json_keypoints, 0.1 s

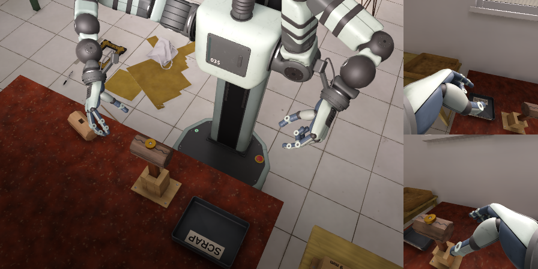R 497 -170 292, 3 75 -66, 100 -4 0, 76, tips 13 -6 104, 17 81 107, 3 85 106, -10 85 102. L 417 265 434, 30 -72 -63, -84 -51 19, 25, tips 13 -13 105, 13 -65 105, 5 -37 62, -8 -34 55. Base. Camera 911 272 1087, -51 -22 -83, -46 89 5
{"right": {"points": [493.5, -260.5, 370.9, 449.1, -168.2, 292.1, 544.9, -172.2, 291.8], "thumb": [12.6, -5.7, 104.3], "index": [17.2, 80.6, 106.7], "middle": [3.3, 84.9, 105.6], "ring": [-10.5, 85.3, 102.2]}, "left": {"points": [381.1, 351.5, 509.6, 397.5, 253.6, 438.5, 435.6, 276.6, 430.0], "thumb": [12.7, -12.9, 104.5], "index": [13.3, -65.0, 105.2], "middle": [4.9, -36.5, 61.6], "ring": [-7.9, -33.8, 55.4]}, "base": [0.0, 0.0, 0.000]}

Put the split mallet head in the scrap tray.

{"right": {"points": [497.8, -260.2, 359.6, 448.3, -170.9, 280.1, 545.0, -170.0, 279.8], "thumb": [12.7, -6.3, 104.1], "index": [17.3, 84.4, 105.2], "middle": [3.4, 85.0, 105.6], "ring": [-10.6, 84.9, 102.2]}, "left": {"points": [408.8, 309.7, 492.5, 409.1, 210.6, 420.5, 454.8, 228.7, 412.9], "thumb": [12.2, -9.8, 104.4], "index": [12.5, -68.2, 105.0], "middle": [4.9, -36.5, 61.8], "ring": [-7.7, -33.8, 55.8]}, "base": [0.0, -0.1, 0.000]}
